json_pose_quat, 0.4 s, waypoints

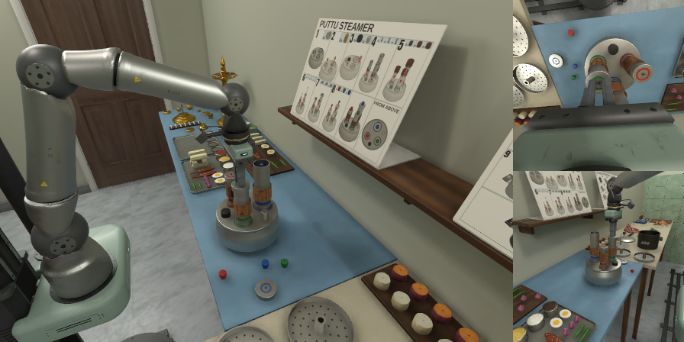R 497 -31 1093, 0 0 -100, 1 100 0, 13. Base. Camera 320 -647 1510, 30 80 -52, 93 -37 -4
{"arm": {"position": [0.497, -0.031, 1.093], "rotation": [0.002, 0.003, 1.000, 0.002], "gripper": 0.013}, "base": [0.000, 0.000, 0.000]}

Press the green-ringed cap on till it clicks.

{"arm": {"position": [0.497, -0.031, 1.077]}}
